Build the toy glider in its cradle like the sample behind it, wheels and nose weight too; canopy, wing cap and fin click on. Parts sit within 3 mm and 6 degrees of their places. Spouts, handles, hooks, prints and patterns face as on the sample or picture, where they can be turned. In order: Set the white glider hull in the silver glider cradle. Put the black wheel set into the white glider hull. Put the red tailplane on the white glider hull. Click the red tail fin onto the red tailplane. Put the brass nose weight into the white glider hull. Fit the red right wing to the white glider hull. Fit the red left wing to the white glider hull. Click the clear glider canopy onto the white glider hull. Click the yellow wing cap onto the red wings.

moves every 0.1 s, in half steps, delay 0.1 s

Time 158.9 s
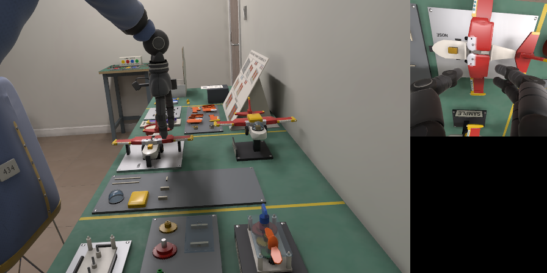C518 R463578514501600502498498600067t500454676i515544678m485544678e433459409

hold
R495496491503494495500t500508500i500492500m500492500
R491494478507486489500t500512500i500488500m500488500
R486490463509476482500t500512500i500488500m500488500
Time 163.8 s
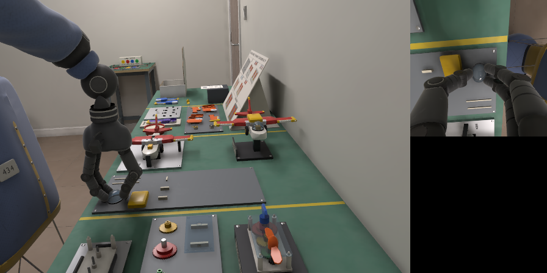C518 R439594437498600500401498512024t500476676i515522678m485522678e409467338

Rt500507499i500494499m500494499
Rt500511497i500491498m500491498
R499490503t500512496i500491497m500490497
R499482504t500510497i500493498m500491497
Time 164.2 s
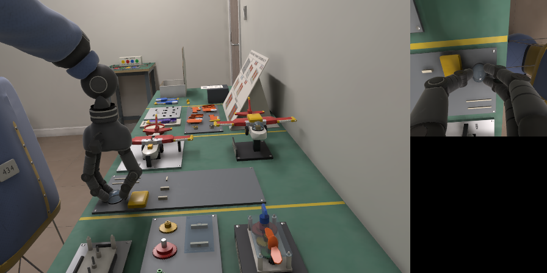C518 R439593437498600500401498512019t500478677i515519678m485520678e409467338

R502472512t500508497i500494498m500492497
R504464524500498500500
R506458544500496500500e497476535
R511456564500494500500e507470553
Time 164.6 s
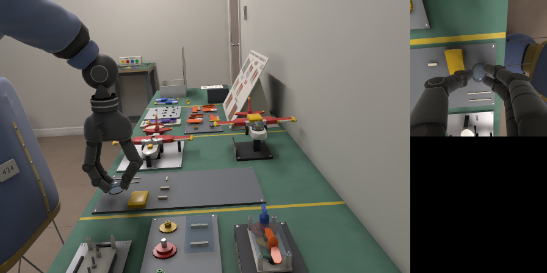C518 R440587440498600501401498511019t500478677i515519678m485520678e407465339

R515460584500494500500e523472570
R517466597500492500500e533474582
R520474605500492500500t500510497m500491497e538478591
R521478607500490500500t500511496i500493498e536482591
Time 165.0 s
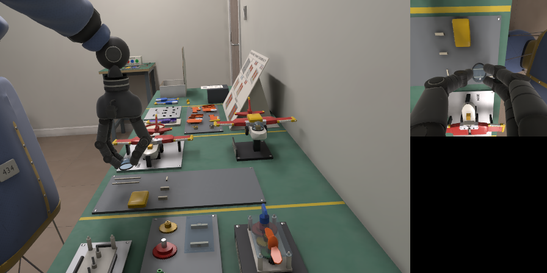C518 R444579462498600499400498505019t500478677i515519678m485520678e414457361

R521482609502490499500t500512495i500492497m500490496e537486593
R519486609502492499500e536490591
R517494604502492499500t500512496e536498589
R516504594502492499500e533504582
